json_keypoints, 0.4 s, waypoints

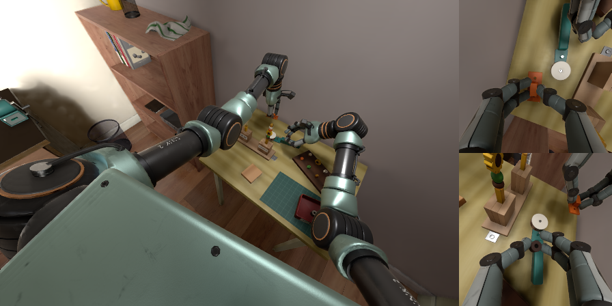R 639 12 80, 17 66 -73, 94 12 33, 13, tips 0 -15 146, 12 15 146, -12 14 146. L 712 115 102, 13 -15 -98, -99 -4 -13, 6, tips 0 9 145, 12 -14 147, -12 -15 147. Base. Camera 119 32 631, 49 25 -83, 45 -89 0
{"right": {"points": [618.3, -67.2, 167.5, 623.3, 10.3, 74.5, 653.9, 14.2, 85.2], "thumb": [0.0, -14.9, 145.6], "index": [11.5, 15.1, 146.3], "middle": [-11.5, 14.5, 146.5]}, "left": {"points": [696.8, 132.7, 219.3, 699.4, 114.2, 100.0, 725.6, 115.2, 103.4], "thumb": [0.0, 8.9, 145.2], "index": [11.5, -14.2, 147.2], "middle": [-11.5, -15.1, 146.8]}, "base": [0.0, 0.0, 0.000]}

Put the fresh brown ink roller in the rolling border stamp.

{"right": {"points": [636.5, -49.1, 153.6, 640.8, 28.2, 60.7, 669.0, 32.8, 70.8], "thumb": [0.0, -13.9, 144.5], "index": [11.5, 15.6, 146.2], "middle": [-11.5, 12.2, 145.9]}, "left": {"points": [696.6, 132.6, 219.5, 702.0, 113.4, 100.7, 721.8, 114.5, 103.1], "thumb": [0.0, -10.3, 135.1], "index": [11.5, 5.6, 138.5], "middle": [-11.5, 6.8, 135.9]}, "base": [-0.1, -0.5, 0.000]}
